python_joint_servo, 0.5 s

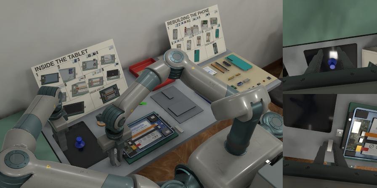R joints 106 -13 -98 96 -75 77 -75, 413 213 16, 0 0 -100, 1 -100 0, 24. L joints 124 54 -123 103 -72 82 -48, 582 373 70, -1 1 -100, 100 0 -1, 50. Torso joints 499. Camera -208 574 1022, 59 -46 -66, -59 -81 3
right.servo_j([1.850, -0.219, -1.712, 1.671, -1.317, 1.352, -1.307])
right.gripper.move(0.024)
left.servo_j([2.160, 0.939, -2.151, 1.793, -1.265, 1.425, -0.837])
left.gripper.move(0.050)
torso.move(0.499)

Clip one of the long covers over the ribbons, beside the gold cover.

right.gripper.move(0.000)
